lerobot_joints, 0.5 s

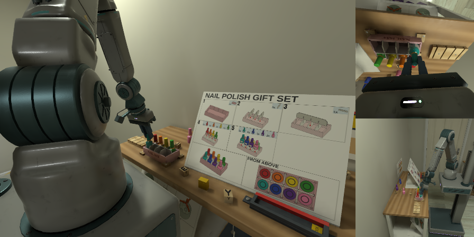R joints -55 29 -10 133 -73 7 107, 383 279 88, 33 7 -94, -21 98 0, 15. Torso joints 605. Base. Camera 19 -290 341, 67 69 -27, 71 -70 -6
{"j1.pos": -55.2, "j2.pos": 29.4, "j3.pos": -9.8, "j4.pos": 132.8, "j5.pos": -72.9, "j6.pos": 6.6, "j7.pos": 107.2, "grip.pos": 14, "t1.pos": 604.9, "forward.pos": 0.0, "left.pos": 0.0, "turn_left.pos": 0.0}

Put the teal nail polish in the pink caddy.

{"j1.pos": -69.8, "j2.pos": 35.0, "j3.pos": -26.4, "j4.pos": 132.7, "j5.pos": -76.1, "j6.pos": -3.0, "j7.pos": 114.3, "grip.pos": 0, "t1.pos": 605.0, "forward.pos": 0.0, "left.pos": 0.0, "turn_left.pos": 0.0}
